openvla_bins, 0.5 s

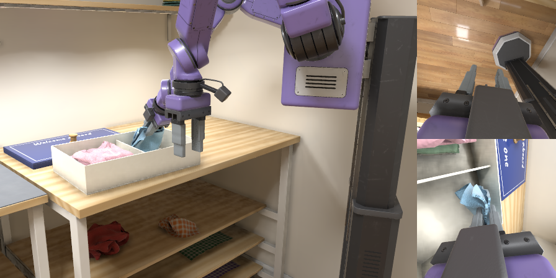R -211 -32 1405, -46 55 69, -47 -81 34, 17. L -44 21 903, -1 96 27, 69 -19 70, 45. Base. Camera 455, 1 -96 -27

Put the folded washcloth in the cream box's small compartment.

147 139 109 120 130 121 23 128 128 128 128 128 128 121 128 128 128
